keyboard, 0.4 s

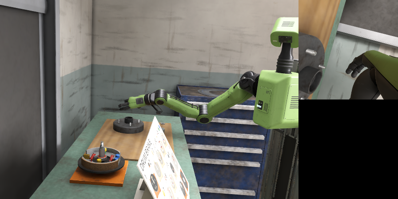R -100 417 1593, -51 39 77, -84 -1 -55, 72, tips 15 3 124, 24 90 125, 7 90 125, -10 40 66. Base. Camera 1380, 1 22 97, 100 -6 0

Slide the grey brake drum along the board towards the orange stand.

> d5 f30 s2 q3 x1
